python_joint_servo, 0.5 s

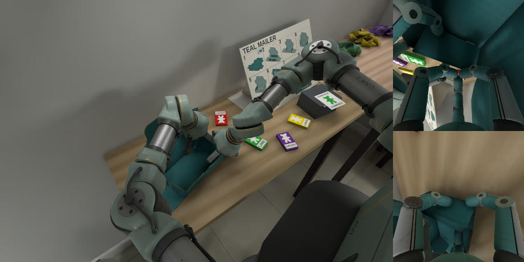R joints 93 34 -114 118 -150 80 99, 516 -132 15, 44 4 -90, -82 43 -38, 33, tips 0 -23 133, 20 12 133, -24 14 133. L joints 79 4 -81 67 -113 78 94, 574 -136 67, 4 -50 -86, 55 73 -40, 4, tips 0 10 132, 9 -5 133, -8 -6 132. Torso joints 364. Base. Camera 200 252 675, 49 -46 -74, -71 -70 -4
right.servo_j([1.624, 0.585, -1.989, 2.068, -2.614, 1.394, 1.728])
right.gripper.move(0.033)
right.move_thumb(0.000, -0.023, 0.133)
right.move_index(0.020, 0.012, 0.133)
right.move_middle(-0.024, 0.014, 0.133)
left.servo_j([1.381, 0.076, -1.407, 1.176, -1.966, 1.354, 1.649])
left.gripper.move(0.004)
left.move_thumb(0.000, 0.010, 0.132)
left.move_index(0.009, -0.005, 0.133)
left.move_middle(-0.008, -0.006, 0.132)
torso.move(0.364)
base.move(0.000, 0.000, 0.000)

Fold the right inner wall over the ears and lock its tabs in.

right.servo_j([1.622, 0.579, -1.989, 2.069, -2.617, 1.399, 1.733])
right.gripper.move(0.029)
right.move_middle(-0.019, 0.011, 0.132)
left.servo_j([1.381, 0.072, -1.407, 1.170, -1.966, 1.353, 1.647])
left.move_thumb(0.000, 0.010, 0.133)
left.move_middle(-0.008, -0.006, 0.133)
